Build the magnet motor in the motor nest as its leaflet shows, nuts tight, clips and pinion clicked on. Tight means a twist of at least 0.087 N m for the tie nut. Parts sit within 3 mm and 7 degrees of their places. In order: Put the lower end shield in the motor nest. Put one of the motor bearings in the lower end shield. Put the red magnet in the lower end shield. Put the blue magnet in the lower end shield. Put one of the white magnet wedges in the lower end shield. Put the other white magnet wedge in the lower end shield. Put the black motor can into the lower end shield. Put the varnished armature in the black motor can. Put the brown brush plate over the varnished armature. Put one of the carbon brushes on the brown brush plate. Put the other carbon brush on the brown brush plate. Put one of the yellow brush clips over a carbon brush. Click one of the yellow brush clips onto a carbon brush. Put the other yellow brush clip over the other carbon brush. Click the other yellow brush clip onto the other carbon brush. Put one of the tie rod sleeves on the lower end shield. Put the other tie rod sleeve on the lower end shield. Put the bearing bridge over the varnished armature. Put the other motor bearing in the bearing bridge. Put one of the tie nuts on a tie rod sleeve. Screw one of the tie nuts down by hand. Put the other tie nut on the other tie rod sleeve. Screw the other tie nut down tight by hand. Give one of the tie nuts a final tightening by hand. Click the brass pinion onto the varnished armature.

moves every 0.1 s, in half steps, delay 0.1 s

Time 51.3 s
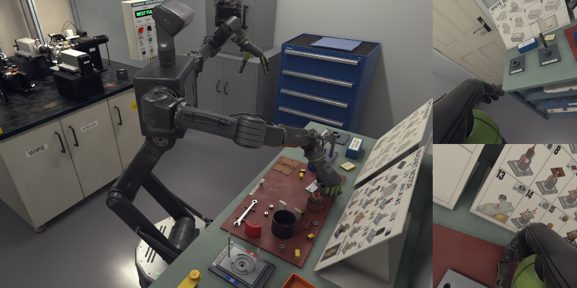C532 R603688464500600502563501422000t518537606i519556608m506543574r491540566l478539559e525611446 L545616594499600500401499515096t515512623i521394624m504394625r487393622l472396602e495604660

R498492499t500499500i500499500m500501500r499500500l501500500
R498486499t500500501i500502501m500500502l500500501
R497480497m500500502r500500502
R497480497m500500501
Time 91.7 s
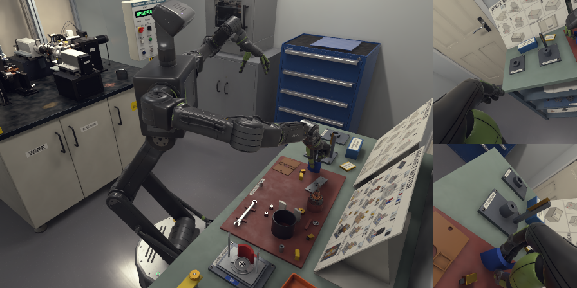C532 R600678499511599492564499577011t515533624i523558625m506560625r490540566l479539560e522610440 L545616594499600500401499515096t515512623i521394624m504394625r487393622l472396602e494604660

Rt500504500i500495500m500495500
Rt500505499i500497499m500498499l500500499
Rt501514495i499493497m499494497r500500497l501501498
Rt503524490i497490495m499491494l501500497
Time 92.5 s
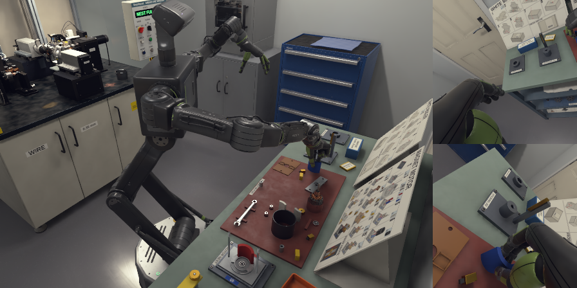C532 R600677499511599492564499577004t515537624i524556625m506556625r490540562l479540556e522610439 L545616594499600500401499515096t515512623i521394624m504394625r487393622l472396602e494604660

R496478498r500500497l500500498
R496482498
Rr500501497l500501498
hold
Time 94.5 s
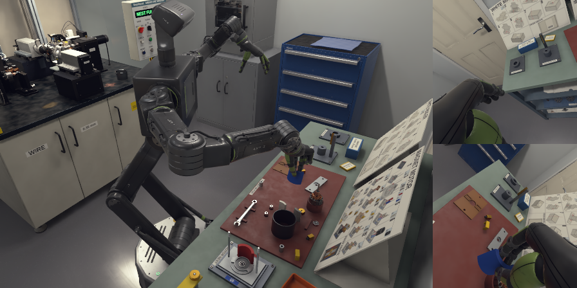C532 R566654453514599495559496580004t515537624i524555626m506556625r490543556l478542551e483601403 L545616594499600500401499515096t515512623i521394624m504394625r487393622l472396602e494604660

R438498415502496501500
R436498415
R436498415500498500500
R436498415500496500500
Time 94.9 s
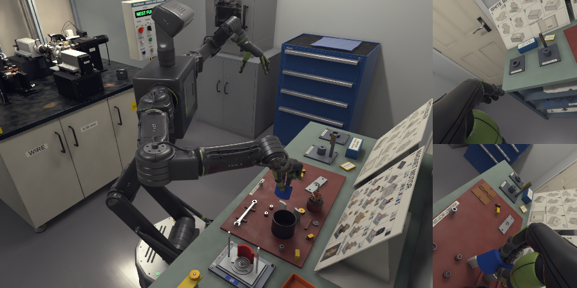C532 R553654434514599496557495582003t515537624i524555626m507556625r490543556l478542551e465604398 L545616594499600500401499515096t515512623i521394624m504394625r487393622l472396602e495604660

R437498413
R439496414502496501500
R438498415
R437498417502498501500t505524490i496485493m498490496
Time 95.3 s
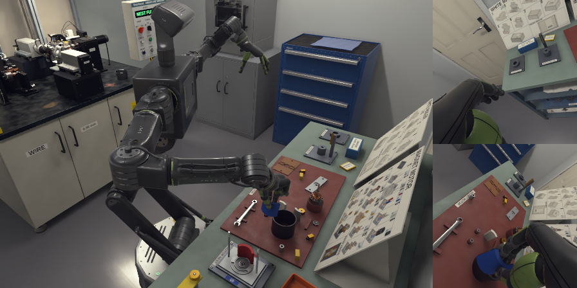C532 R540654416515599498555494583003t515537624i524555625m507556625r490543556l478542551e450606397 L544616594499600500401499515096t515512623i521394624m504394625r487393622l472396602e495604660

R438498415500496500500
R438498415500496500500
R437500417
R440512421502498501500
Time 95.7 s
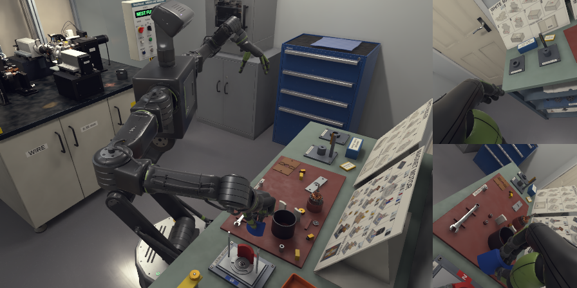C532 R526655397515599498553493584003t515537624i523555625m506555625r490543556l478542551e440606398 L544616593499600500401499515096t515512623i521394624m504394625r487393622l472396602e495604660

R446526427
R460550446499498502500
R473566465499498502500
R489564485
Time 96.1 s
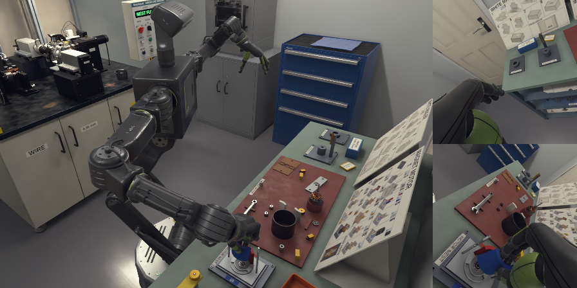C532 R516663383515599499552493585003t515537624i523555625m506555625r490543556l478542551e437606398 L544616593499600500401499515096t515512623i521394624m504394625r487393622l472396602e495604660

R498552495
R499528502
hold
R499500502
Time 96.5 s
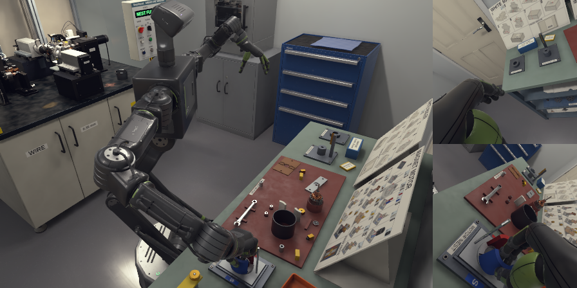C532 R515672381515599499552493585003t515537624i523555625m506555625r490543556l478542551e439607398 L544616594499600500401499515096t515512623i521394624m504394625r487393622l472396602e495604660

hold
R500500500501500498500
R499500502504504491500
R497502503506508485500
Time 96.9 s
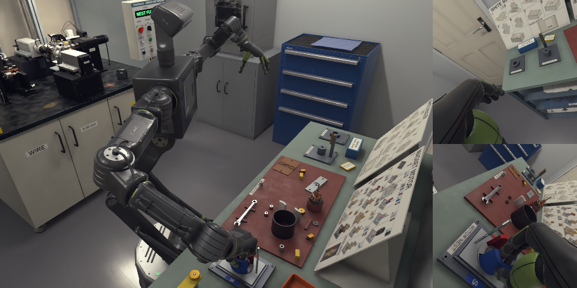C532 R515672381517599499552492585003t515537624i523555625m506555625r490543556l478542551e439607398 L544616594499600500401499515096t515512623i521394624m504394625r487393622l472396602e495604660

R496506505507508483500
R498508506505506487500
R498508504
R498510504503500499500
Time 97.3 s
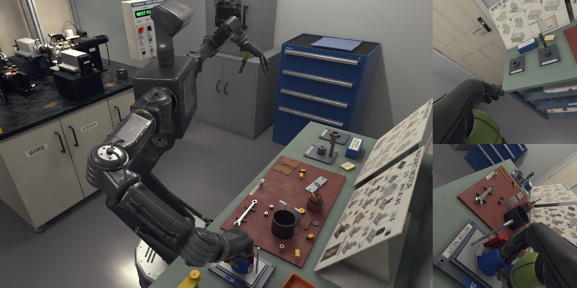C532 R515673382527596502555483581003t514537624i523555625m506555625r490543556l478542551e435607399 L544616594499600500401499515096t515512623i521394624m504394625r487393622l472396602e495604660

R501510503
R500510504
hold
R498512504
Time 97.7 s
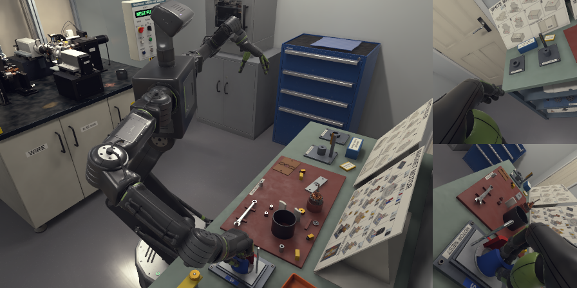C532 R515673382528596502555482581003t514537624i523555625m506555625r490543556l478542551e435607399 L544616594499600500401499515096t515512623i521394624m504394625r487393622l472396602e495604660

R499512502
hold
R501512503
R501514503
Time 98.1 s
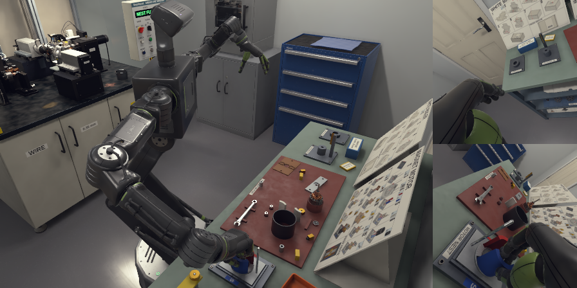C532 R515673382528596502555482581003t514537624i523555625m506555625r490543556l478542551e435607399 L544616594499600500401499515096t515512623i521394624m504394625r487393622l472396602e495604660

hold
R501516503
hold
R499518502t504524490i498487495m499489494
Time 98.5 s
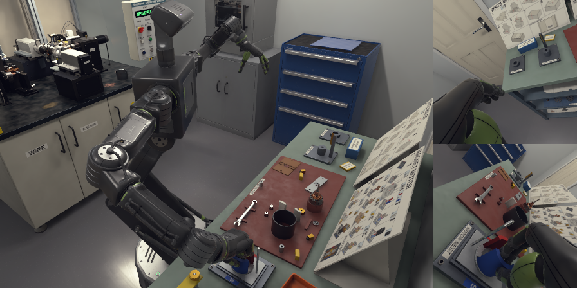C532 R515673382528596502555482581003t514537624i523555625m506555625r490543556l478542551e435607399 L544616594499600500401499515096t515512623i521394624m504394625r487393622l472396602e495604660

hold
hold
hold
R501508503
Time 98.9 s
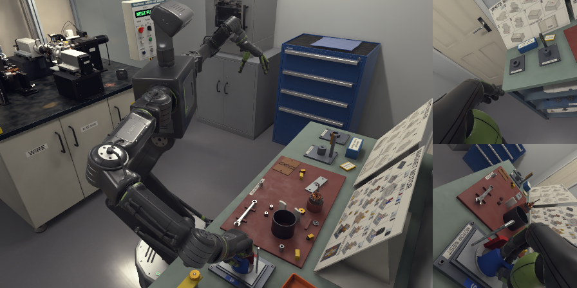C532 R515673382528596502555482581003t513538623i523555626m505556625r490543556l478542551e435607399 L544616594499600500401499515096t515512623i521394624m504394625r487393622l472396602e495604660

R501502503
R501502503
hold
hold
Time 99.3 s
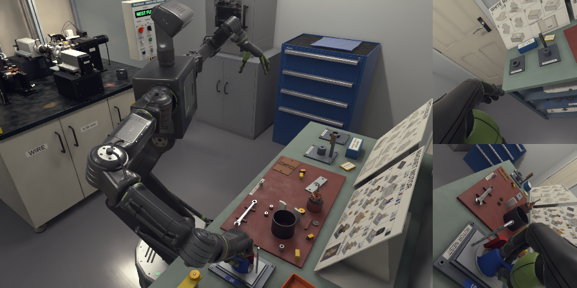C532 R515673382527596503555482581003t513537623i523555626m505556625r490543556l478542551e435607399 L544616594499600500401499515096t515512623i521394624m504394625r487393622l472396602e495604660

R500500500504498500500
R500498500508498501500
R499500502
R499502502
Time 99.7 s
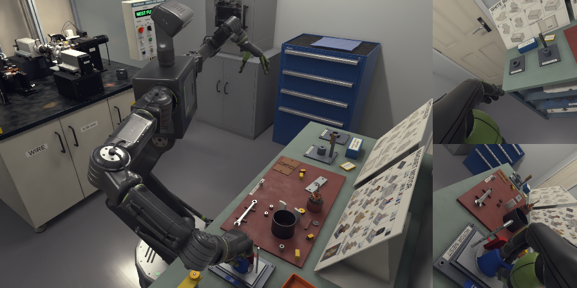C532 R515673382527596506554480581003t513537623i523555626m505556625r490543556l478542551e436607398 L544616594499600500401499515096t515512623i521394624m504394625r487393622l472396602e495604660

R501502503502498501500
R501502503
hold
R499498502
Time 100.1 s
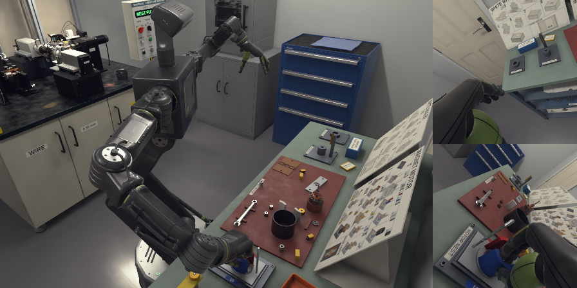C532 R515673382527596507554479582003t514537623i523556626m505556625r490543556l478542551e437607398 L544616593499600500401499515096t515512623i521394624m504394625r487393622l472396602e495604660

R499498502
hold
hold
R501498503
hold
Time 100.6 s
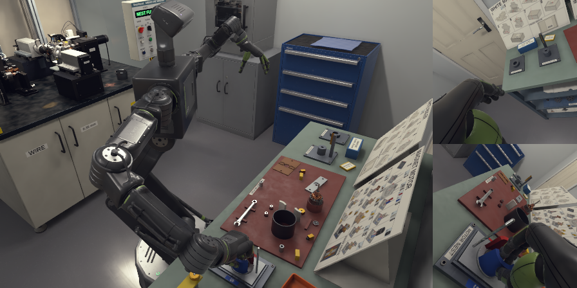C532 R515674382527596507554479582003t514537623i523556626m505556625r490543556l478542551e437607398 L544616593499600500401499515096t515512623i521394624m504394625r487393622l472396602e495604660

R499500502
R499502502
hold
hold
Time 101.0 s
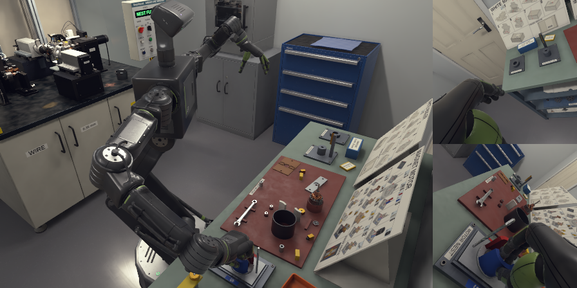C532 R515674382527596507554479582003t513537623i523556626m505556625r490543556l478542551e437607398 L544616594499600500401499515096t515512623i521394624m504394625r487393622l472396602e495604660

R499502502
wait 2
Rt502512496i499493497m500494497
Rt501500500i500499500m500499500
Rt500498500i500502500m500502500
Rt500496500i500504500m500504500
Rt501493500i500510500m500508500r500499502l500499501
Rt501493500i500509499r500497503l501498505
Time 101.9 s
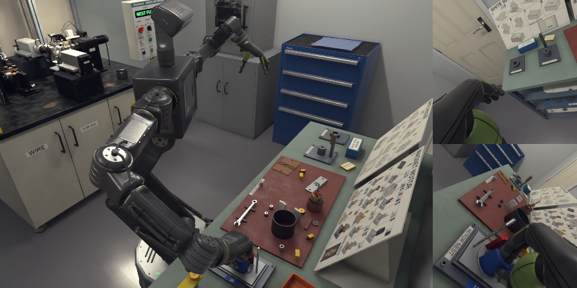C532 R515674382527596507554479582009t513535624i523558626m505558625r490543556l478542551e438607398 L544616594499600500401499515096t515512623i521394624m504394625r487393622l472396602e495604660

Rt501497500i501505499m501504500r500498506l500499504
Ri501500500r500499504l501498504
R499492502t501501501l500499504
R499480502r500500502l501499504
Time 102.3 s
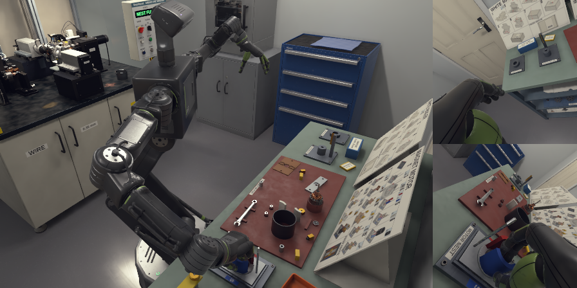C532 R515674382527596507554479582021t514529624i524566625m506565625r490540561l478540555e438607398 L544616593499600500401499515096t515512623i521394624m504394625r487393622l472396602e495604660

R499468502r500500502l500501503
R501460503r500500502l500500502
R499468502r500500502l500500501
R499484502r500500502
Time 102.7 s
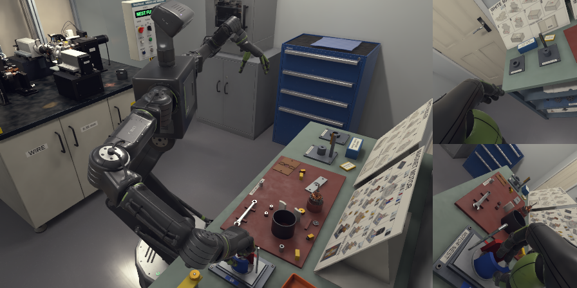C532 R515669382527596507554479582020t515530625i524565626m506565625r490540564l478539559e436606399 L544616593499600500401499515096t515512623i521394624m504394625r487393622l472396602e495604660

Rr500500502
hold
hold
hold
hold
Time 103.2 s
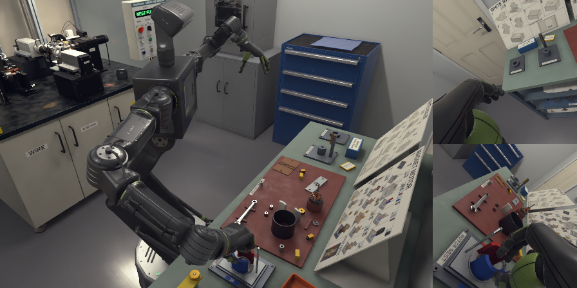C532 R515667382527596507554479582020t515530625i524565626m506565625r490540566l478539560e435606399 L544616593499600500401499515096t515512623i521394624m504394625r487393622l472396602e495604660

R500498504
hold
R501496503
hold
hold
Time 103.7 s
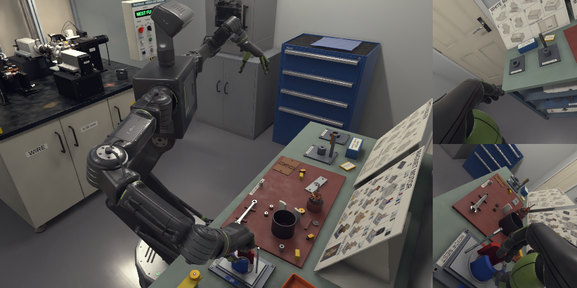C532 R515667383527596507554479582020t515530625i524565626m506565625r490540566l478539560e435606399 L544616593499600500401499515096t515512623i521394624m504394625r487393622l472396602e495604660

hold
Rt500495501i500506501m500496498
Rt500483502i498519502m499485486
Rt500469501i496532501m499478466
Rt500465498i493532497m500483460
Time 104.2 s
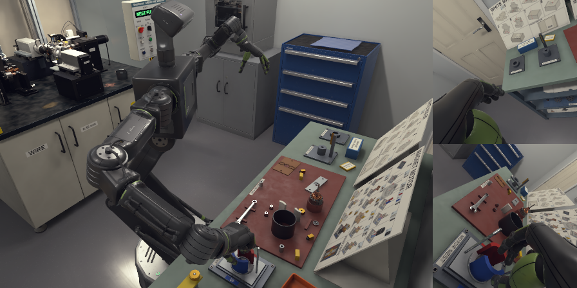C532 R515667383527596507554479582031t515519626i523578628m506554616r490540566l478539560e435606399 L544616593499600500401499515096t515512623i521394624m504394625r487393622l472396602e495604660

Rt500474496i494521495m501496469
Ri495509497m501500485
Ri498506498m500500494
Rm500500496
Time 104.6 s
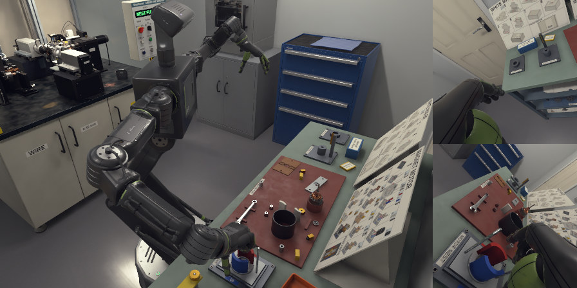C532 R515667383527596507554479582069t515488623i516603625m506543578r490540566l478539560e435606399 L544616593499600500401499515096t515512623i521394624m504394625r487393622l472396602e495604660

R501494503t500505501i500494501
R506472511500502500500t500512501i500489501
R516450524499506502500t500515501i500487501
R536452550499510508500t500513500i500488500
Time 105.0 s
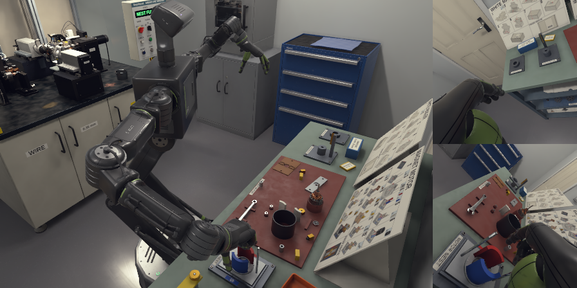C532 R516663384527596507555479581058t515496624i515596625m506543575r490540566l478539560e434606399 L544616593499600500401499515096t515512623i521394624m504394625r487393622l472396602e495604660

R554468573499514513500t500512500i500487500
R566486586501518513500t500513500i500488500
R568496587501520513500t500513500i500488500
R568502587501520513500t500511500i500488500
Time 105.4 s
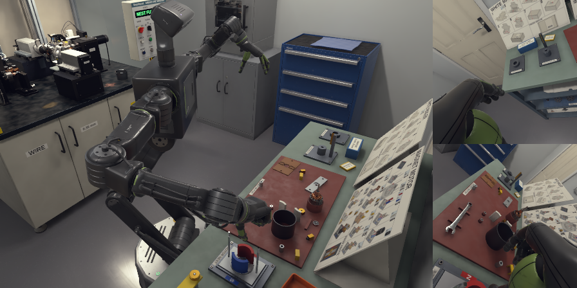C532 R528658399518598505565484574034t515512624i515580625m506543575r490540566l478539560e435606399 L544616594499600500401499515096t515512623i521394624m504394625r487393622l472396602e495604660

R568504587501518513500t500509500i500488500
R567504589504518512500t500508500i500488500
R567504589504520512500t500509500i499495500
R565504588503520514500t500506500i500497500
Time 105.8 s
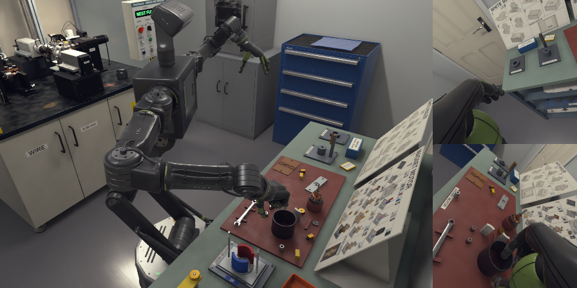C532 R542659418508600505576490565015t515524624i516565626m506543575r490540566l478539560e446607397 L544616594499600500401499515096t515512623i521394624m504394625r487393622l472396602e495604660

R566506586504520512500t501506499i501492498m500500499r500500499l501500499e580502501
R562516580504520510500t500503500i500497500r500499500l501500500e582500506
R553530570504518510500t501507498i501493498r500500499l500500499
R535546547503512508500t501516495i502486495m500500497r500500497l500501498
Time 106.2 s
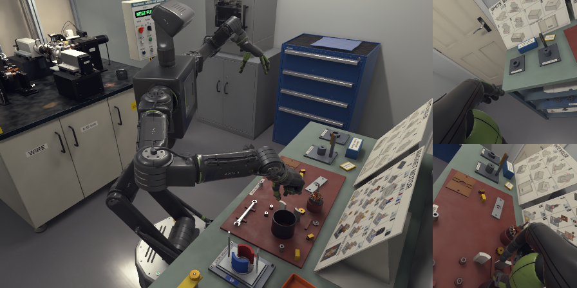C532 R556663436499600508585497553006t515531624i516561625m506543574r490540566l479539559e463608398 L545616594499600500401499515096t515512623i521394624m504394625r487393622l472396602e495604660

R518548525501506503500t500502500i500498500m500500501r500501500l500501500
R504532510t500504499i500497499m500500499r500500499l500500499
Rt499492503i498510503m500500502r500500502l500500501
hold
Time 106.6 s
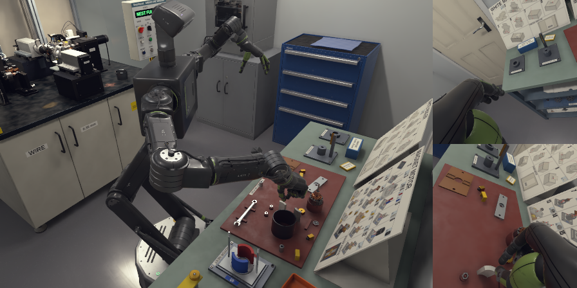C532 R560671441497600509587499550000t516538622i517554623m506543573r490540564l479539558e471610399 L545616594499600500401499515096t515512623i521394624m504394625r487393622l472396602e495604660

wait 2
Ri500501500
hold
R496498498
hold
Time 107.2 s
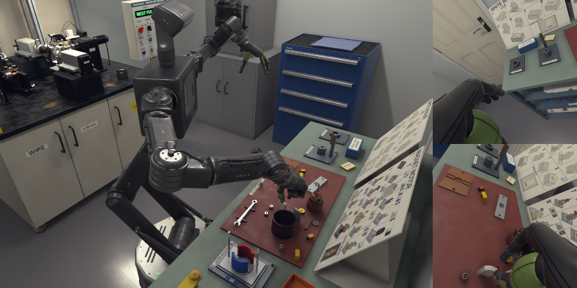C532 R560671441497600509587498550006t515531625i515562625m506543574r490540566l478539559e471610399 L545616594499600500401499515096t515512623i521394624m504394625r487393622l472396602e495604660

hold
hold
R496516498502504501500
R496534500
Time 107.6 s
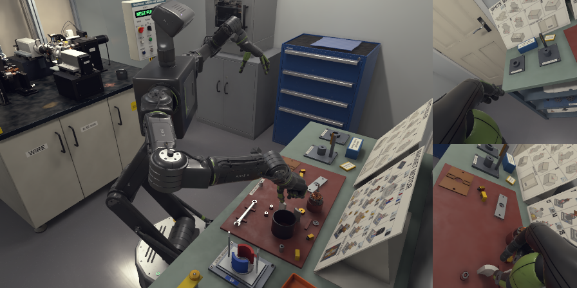C532 R559671441497600509587498549006t515531625i516562625m506543574r490540566l478539559e471610399 L545616594499600500401499515096t515512623i521394624m504394625r487393622l472396602e495604660

R496534500500504500500
R498522499
R498510499
R497502501
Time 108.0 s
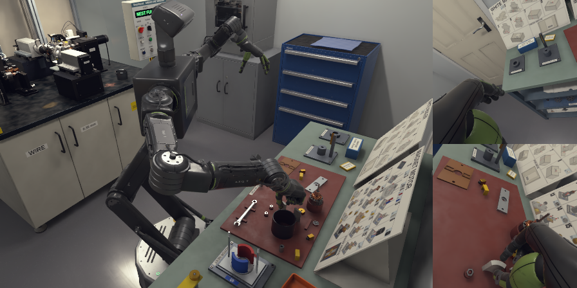C532 R559678441497600509588499547006t515531625i516562625m506543574r490540566l478539559e472612400 L545616594499600500401499515096t515512623i521394624m504394625r487393622l472396602e495604660

hold
hold
Rt500506500i500496500
hold
Rt500506500i500495500
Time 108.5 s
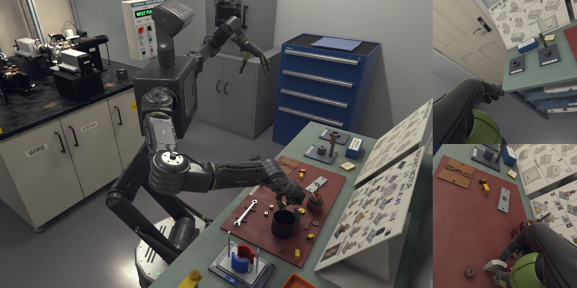C532 R559678441497600509588498547005t515532625i516561625m506543574r490540566l478539559e472612400 L545616594499600500401499515096t515512623i521394624m504394625r487393622l472396602e495604660

Rt500506500i501495500
Rt500505500i501495500
Rt500503499i500497499
Rt501507497i501493497m500500498r500500498l501500499
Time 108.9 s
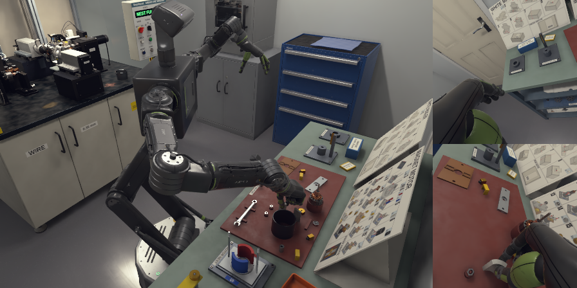C532 R559678441497600509588498547000t515538625i516557626m506543574r490540566l478539559e472612400 L545616594499600500401499515096t515512623i521394624m504394625r487393622l472396602e495604660

Rt501508497m500500497r500500497l501500497
Rt501510497i502491497m500500497
R498492499i501492498m500500497r500500497
R498486499m500500497r500500497l500500498
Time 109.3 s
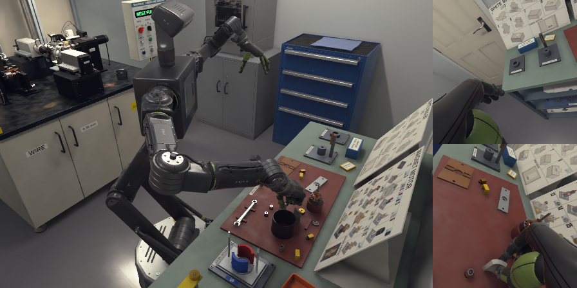C532 R559678441497600509588498547000t515539625i516556625m506544572r490540563l479540557e472612400 L545616594499600500401499515096t515512623i521394624m504394625r487393622l472396602e495604660

R499480502t501508497m500500497l500500498
R499480502m500500497r500500497l500500498
R498484499
Rm500500497r500501498l500501498
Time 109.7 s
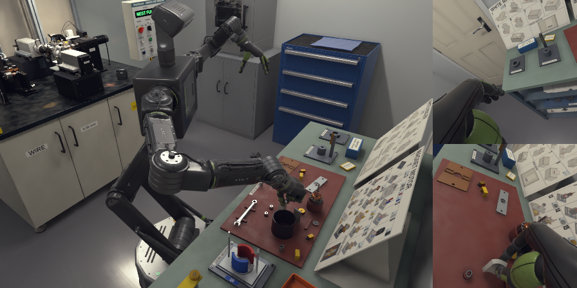C532 R559675441497600509588498547000t515539624i516556626m506544568r490540560l479540554e471611399 L544616594499600500401499515096t515512623i521394624m504394625r487393622l472396602e495604660

hold
hold
R496472498m500501499r499501499l500501499
R493444495500504500500
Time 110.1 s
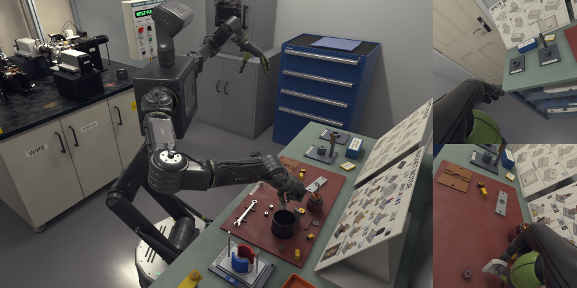C532 R559674441497600509588498547000t515539624i516556626m506544565r490541558l478541552e471611399 L545616594499600500401499515096t515512623i521394624m504394625r487393622l472396602e495604660

R483426478501516498500
R472424458501528498500
R461440443503540499500
R456462434503546499500
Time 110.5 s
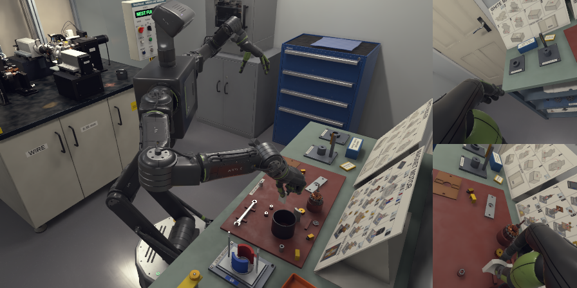C532 R556660436499600510593497537000t515539624i516556626m506545565r490542557l478541552e463608398 L545616594499600500401499515096t515512623i521394624m504394625r487393622l472396602e495604660

R456482430501548498500
R456488430502548496500
R455490431502548496500
R454488433501548498500
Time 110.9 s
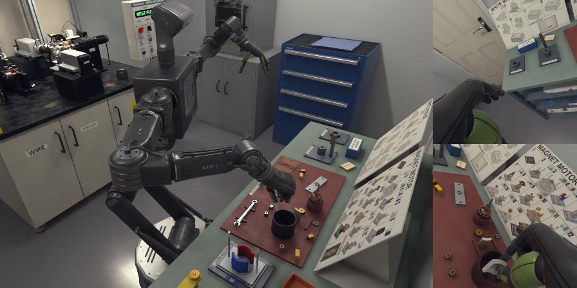C532 R547655421504599512600495503000t515539624i516556626m506545565r490542557l478541552e447606397 L544616594499600500401499515096t515512623i521394624m504394625r487393622l472396602e495604660

R456490434499548497500
R457490432499548497500
R455490431499548497500e452506512 Le502500501
R457488432499548497500
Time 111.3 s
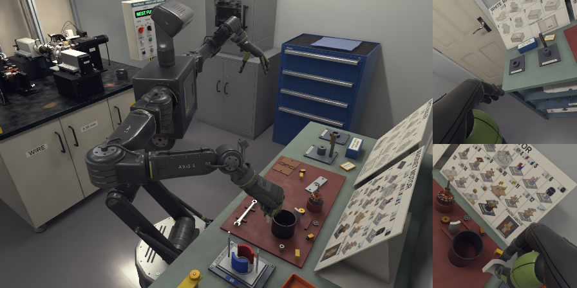C532 R537653406510599510594494468000t515539624i516556626m506545565r490542557l478541552e434605399 L544616594499600500401499515096t515512623i521394624m504394625r487393622l472396602e495604660

R456492434499548497500
R456498434499548497500
R459514437499546497500
R464528442498540499500
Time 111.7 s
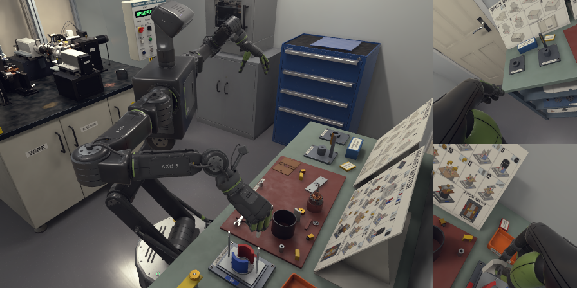C532 R528652391515599505577492436000t515539624i516556626m506545565r490542557l478541552e426606401 L544616594499600500401499515096t515512623i521394624m504394625r487393622l472396602e495604660

R475540461498526499500
R489542485498512499500
R497528497
hold
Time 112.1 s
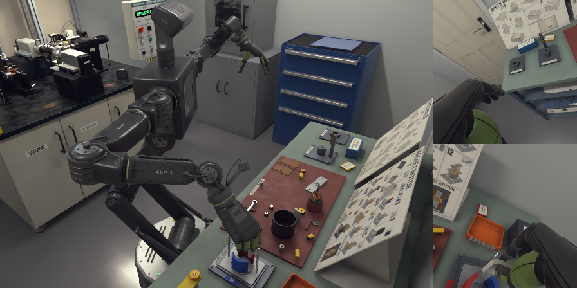C532 R523660382517599502562491422000t515539624i516556626m506545565r490542557l478541552e423606402 L544616594499600500401499515096t515512623i521394624m504394625r487393622l472396602e495604660

R501498503
Rt501508498i501491497r500501500
hold
hold
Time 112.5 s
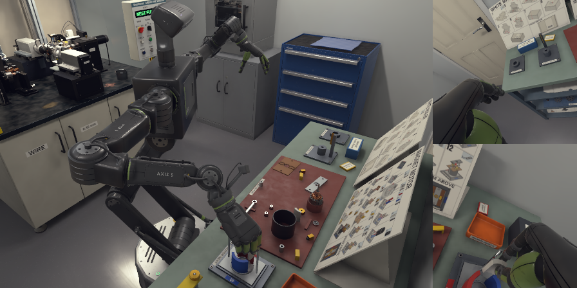C532 R523661382517599501562491422000t515539624i516556626m506545565r490542557l478541552e424606402 L544616594499600500401499515096t515512623i521394624m504394625r487393622l472396602e495604660

hold
R502498501
hold
hold
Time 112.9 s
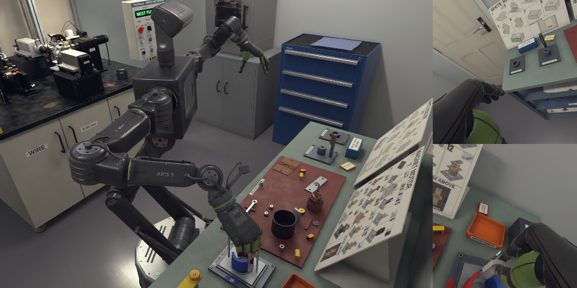C532 R523661382517599501562491422000t515538625i516556626m506545565r490542557l478541552e424606402 L544616594499600500401499515096t515512623i521394624m504394625r487393622l472396602e495604660

hold
R502504501501502503500
R502508501503502503500
R500510500501502503500
R500508500
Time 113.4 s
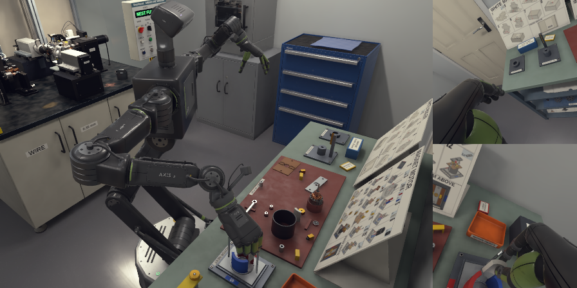C532 R523663382515599502561493421000t515538625i516556626m506545565r490542557l478541552e425606402 L544616594499600500401499515096t515512623i521394624m504394625r487393622l472396602e495604660

R499504502
hold
hold
hold
R499514502
